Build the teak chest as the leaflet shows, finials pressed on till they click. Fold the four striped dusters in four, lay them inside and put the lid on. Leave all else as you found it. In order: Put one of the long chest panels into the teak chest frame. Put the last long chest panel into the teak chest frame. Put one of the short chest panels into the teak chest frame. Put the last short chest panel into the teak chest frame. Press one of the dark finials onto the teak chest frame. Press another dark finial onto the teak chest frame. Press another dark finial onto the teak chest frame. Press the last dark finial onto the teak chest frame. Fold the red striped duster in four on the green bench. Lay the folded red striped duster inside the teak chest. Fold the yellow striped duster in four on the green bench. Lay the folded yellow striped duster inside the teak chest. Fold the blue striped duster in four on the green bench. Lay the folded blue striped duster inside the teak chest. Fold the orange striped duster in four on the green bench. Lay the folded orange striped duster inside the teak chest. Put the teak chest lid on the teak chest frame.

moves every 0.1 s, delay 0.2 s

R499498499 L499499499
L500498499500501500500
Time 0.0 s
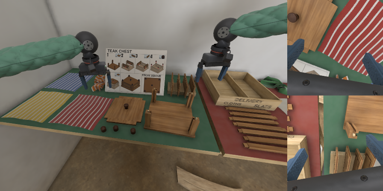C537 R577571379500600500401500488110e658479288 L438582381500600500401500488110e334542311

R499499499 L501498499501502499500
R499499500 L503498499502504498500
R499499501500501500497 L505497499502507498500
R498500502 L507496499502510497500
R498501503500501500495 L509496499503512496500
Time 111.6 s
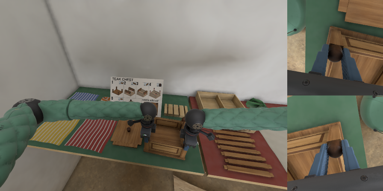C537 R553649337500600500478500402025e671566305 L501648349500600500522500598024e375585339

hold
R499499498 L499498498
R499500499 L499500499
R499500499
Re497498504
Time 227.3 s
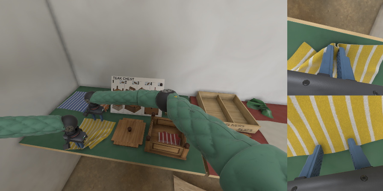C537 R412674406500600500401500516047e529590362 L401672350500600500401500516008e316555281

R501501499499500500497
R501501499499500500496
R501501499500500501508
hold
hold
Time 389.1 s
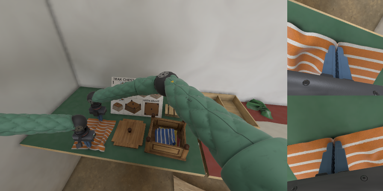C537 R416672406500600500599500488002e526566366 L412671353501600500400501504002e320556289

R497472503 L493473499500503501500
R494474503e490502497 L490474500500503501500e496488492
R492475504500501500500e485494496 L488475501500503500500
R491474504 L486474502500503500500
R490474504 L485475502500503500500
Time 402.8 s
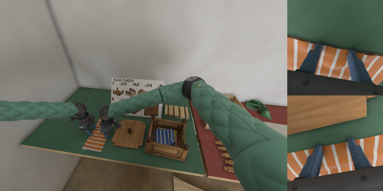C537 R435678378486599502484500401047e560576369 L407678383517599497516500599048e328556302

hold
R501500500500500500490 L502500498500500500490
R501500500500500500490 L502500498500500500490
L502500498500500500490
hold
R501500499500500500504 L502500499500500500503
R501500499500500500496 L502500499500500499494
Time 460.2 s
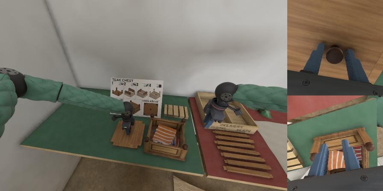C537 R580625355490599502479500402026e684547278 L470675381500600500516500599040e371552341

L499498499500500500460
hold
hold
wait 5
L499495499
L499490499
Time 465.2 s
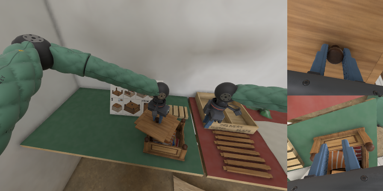C537 R580626355490599502479500402026e683547278 L518635369500600500414500551027e404527351

L516498494501489499500e522503505
L515498494500489500500e520501504
L516498495500489500500
L515498495500489500500
L511499496500492500500
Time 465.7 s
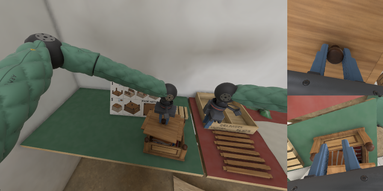C537 R580626355490599502479500402026e683547278 L527635367500600500405500531027e413527353

L507502497500495500500
L503506498500497499500
L501508498
L499509498500499500500
L499507498
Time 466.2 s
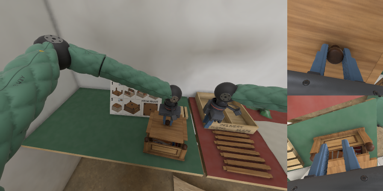C537 R579625355490599502479500402026e683547278 L531638366500600500402500522027e416529354

L500503499
hold
hold
hold
hold
L498499498
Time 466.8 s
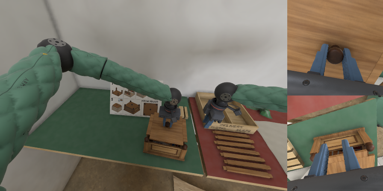C537 R579625355490599502479500402026e683547278 L532641366500600500402500521027e417531354

L498501498
L498503498e507506502
L499504498e507506502
L499504498e507508502
L499505498e506510502
L499504499
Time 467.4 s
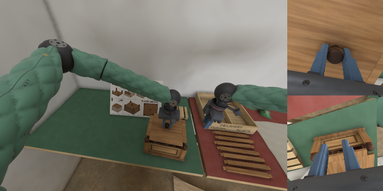C537 R579626355490599502479500402026e683547278 L531644366500600500402500522027e418532355

L499504499
L499504499
L499503499
hold
L499498498
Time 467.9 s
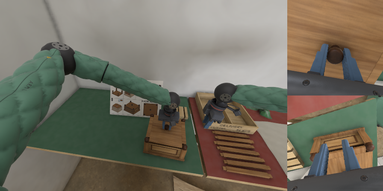C537 R579626355490599502479500402026e683547278 L531647366500600500402500521027e418534355

hold
hold
L499499499
L499501499501501500500
L499502499
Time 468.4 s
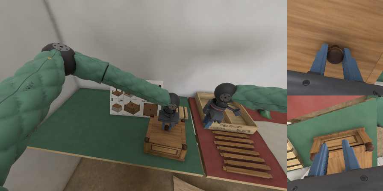C537 R579626355490599502479500402026e683547278 L531648365500600500402500522027e418535355

L499502499
L499502499
L499502499
L499502499
L499501499
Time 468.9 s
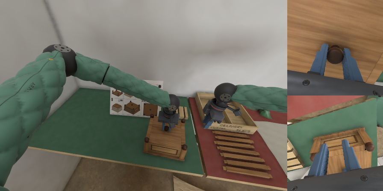C537 R579626355490599502479500402026e683547278 L531650365500600501403500522027e419536355

L499500499
hold
hold
L499500499500500500510
L499500499500500500503
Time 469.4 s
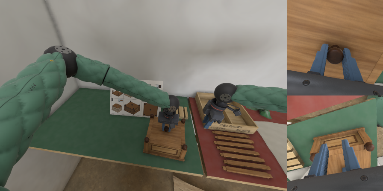C537 R579626355490599502479500402026e683547278 L531651366500600500403500522027e419537355

L499500498500500500529
hold
hold
hold
hold
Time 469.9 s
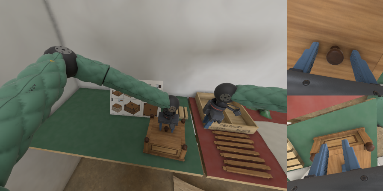C537 R579626355490599502479500402026e683547278 L531651365500600500403500522060e419537355

hold
R499498499500500500503 L499495499
R500497498500500500507 L499490499500500500508
L499483499e502492499
R501496497500500500508 L500477499500500500514
R502495496 L500473499
R502495496500500500510 L499472499500500500506
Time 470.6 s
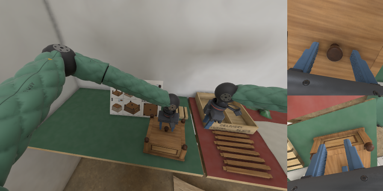C537 R580625355490599502479500402041e683547277 L531646365500600500403500522072e418532354

R502495496 L495475499
R502494496500500500512 L491477499500500500504
R503494495 L483480500e486489496
R504494495500500499512 L474483500500500500504
R504493495 L464484500
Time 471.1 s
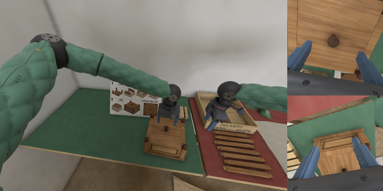C537 R581623353490599502479500402063e684548274 L529633366500600500403500522084e412524352

R504493495500500500510 L457484501500500500505
R504493495 L453483502e461490487
R503494495500500500508 L454484501500500500504
R503495496 L457485501
R503495497500500500505 L463487501
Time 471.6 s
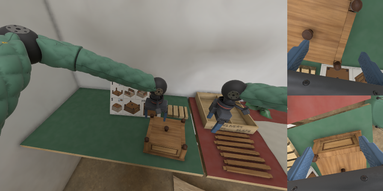C537 R584620351490599502479500402093e686550269 L508625367501600501403500522097e391518345

R502496497 L469489501e478497490
R502497497 L475491500500500501503
R501497497 L483493500
L489496499
L494497499
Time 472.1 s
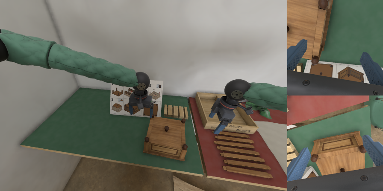C537 R586619350490599502479500402098e687551267 L491619368500600501403500522100e377515339

R499498499500500500503
hold
hold
hold
R499498498
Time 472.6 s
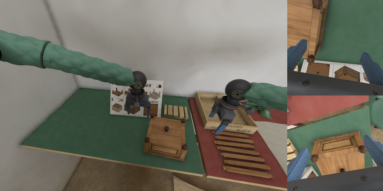C537 R586619350490599502479500402101e687551267 L489619368500600500403500522100e376515338

hold
hold
hold
hold
hold
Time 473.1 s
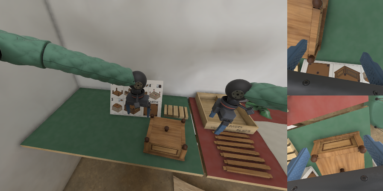C537 R586619350490599502479500402101e687551267 L489619368500600501403500522100e376515338

hold
hold
hold
hold
hold
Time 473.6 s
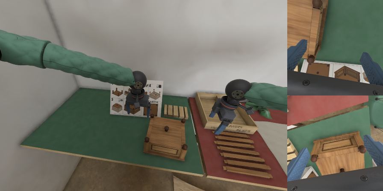C537 R586619350490599502479500402101e687551267 L489619368500600501403500522100e376515338

done
